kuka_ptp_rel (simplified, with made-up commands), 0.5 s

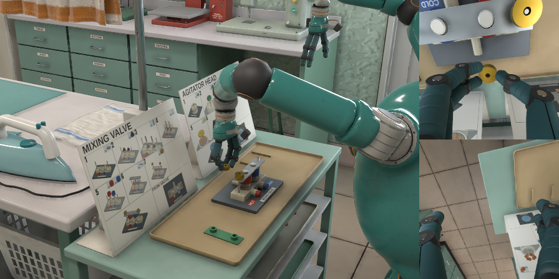R joints -38 147 70 78 127 -99 -57, 453 -273 323, 0 0 -100, 0 100 0, 126, tips 0 -75 146, 12 74 147, -12 74 147. L joints 122 65 -116 100 -65 64 135, 483 219 96, 0 -3 -100, 4 100 -3, 17, tips 0 18 145, 12 -17 147, -12 -17 146. Torso joints 471. Base. Camera -342 1385 798, 55 -73 -40, -80 -61 0

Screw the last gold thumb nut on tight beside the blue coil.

R: PTP_REL {A1 0.02, A2 0.06, A3 0.01, A4 0.00, A5 0.01, A6 -0.01, A7 0.06}
L: PTP_REL {A1 7.06, A2 -5.92, A3 3.06, A4 9.01, A5 2.02, A6 -0.20, A7 20.12}
L: GRIP(2.7)
